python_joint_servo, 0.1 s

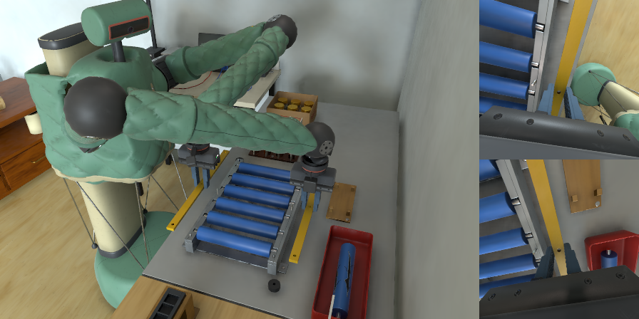R joints -48 141 41 101 -61 68 -46, 792 -277 82, 0 0 -100, 100 -2 0, 20. L joints 114 0 -97 112 -71 75 17, 466 -270 81, 0 0 -100, -100 2 0, 20. Torso joints 449. Base. Camera 880 -1078 760, -28 78 -55, 95 32 -3
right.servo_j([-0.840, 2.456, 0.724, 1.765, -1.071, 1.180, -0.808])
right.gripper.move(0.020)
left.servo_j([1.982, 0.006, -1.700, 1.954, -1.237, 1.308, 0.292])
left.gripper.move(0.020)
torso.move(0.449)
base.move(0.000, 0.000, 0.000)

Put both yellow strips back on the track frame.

right.servo_j([-0.776, 2.430, 0.716, 1.831, -1.058, 1.202, -0.782])
right.gripper.move(0.000)
left.servo_j([1.986, 0.023, -1.681, 1.892, -1.210, 1.352, 0.219])
left.gripper.move(0.000)
